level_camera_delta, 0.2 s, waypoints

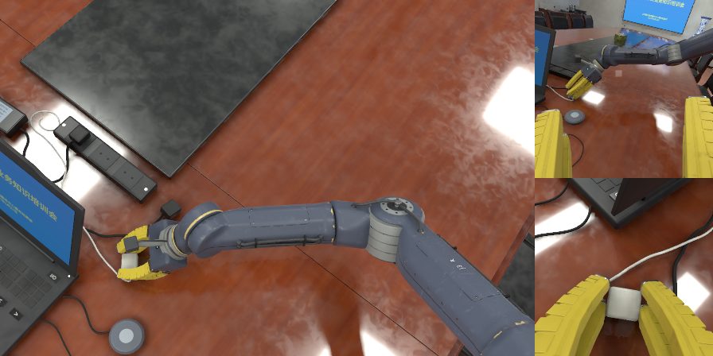R -132 1184 296, -67 74 -8, -13 0 99, 32. L -87 937 -150, 35 13 93, 91 -30 -30, 110. Camera 1206, 12 91 39, 99 -13 0

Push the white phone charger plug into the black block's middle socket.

R500496500500500500484
